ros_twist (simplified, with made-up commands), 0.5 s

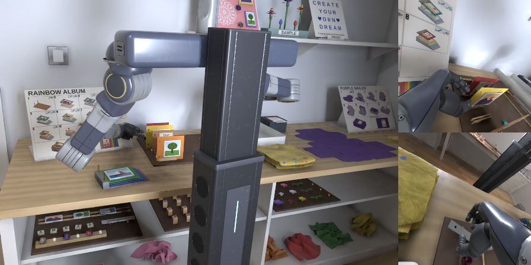R 323 -404 45, 1 -6 -100, -88 48 -4, 20, tips 17 22 106, 17 71 108, 6 44 74, -10 41 66, -21 40 59. L 563 -36 78, -17 -89 -43, -98 20 -4, 18, tips 15 -31 124, 23 -63 125, 7 -64 125, -10 -40 66, -21 -39 60. Base. Camera -763 532 556, 79 -53 -30, -54 -84 6

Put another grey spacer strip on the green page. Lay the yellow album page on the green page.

right_twist: {linear: {x: 0.000, y: 0.004, z: -0.004}, angular: {x: 0.00, y: 0.00, z: 0.00}}
right_gripper: {position: 0.020}
right_thumb: {thumb_x: 0.000, thumb_y: 0.000, thumb_z: 0.000}
right_index: {index_x: 0.000, index_y: 0.000, index_z: 0.000}
right_middle: {middle_x: 0.000, middle_y: 0.000, middle_z: 0.000}
right_ring: {ring_x: 0.000, ring_y: 0.000, ring_z: 0.000}
right_little: {little_x: 0.000, little_y: 0.000, little_z: 0.000}
left_twist: {linear: {x: 0.000, y: 0.002, z: 0.001}, angular: {x: 0.00, y: 0.00, z: 0.00}}
left_gripper: {position: 0.018}
left_thumb: {thumb_x: 0.000, thumb_y: 0.000, thumb_z: 0.000}
left_index: {index_x: 0.000, index_y: 0.000, index_z: 0.000}
left_middle: {middle_x: 0.000, middle_y: 0.000, middle_z: 0.000}
left_ring: {ring_x: 0.000, ring_y: 0.000, ring_z: 0.000}
left_little: {little_x: 0.000, little_y: 0.000, little_z: 0.000}
cmd_vel: {linear: {x: 0.000, y: 0.000}, angular: {z: 0.000}}
